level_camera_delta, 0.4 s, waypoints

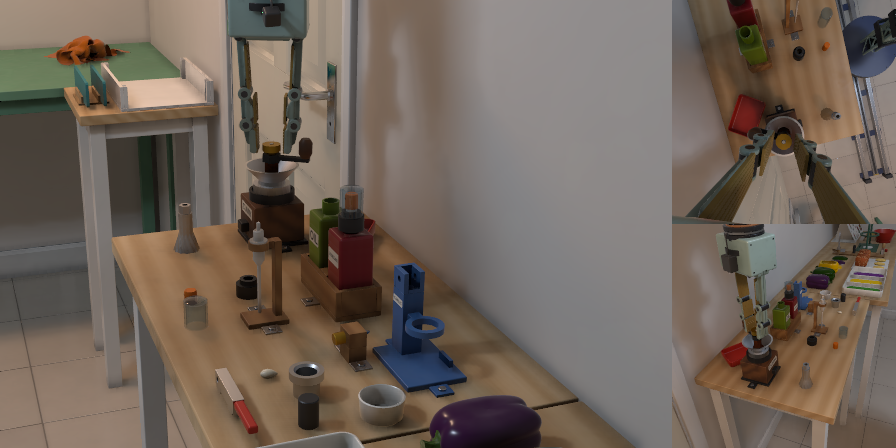R -99 455 1609, 0 100 0, -100 0 3, 40. Camera 629, 0 35 94, 100 -1 0

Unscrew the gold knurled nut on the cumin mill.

R500500500500500500462
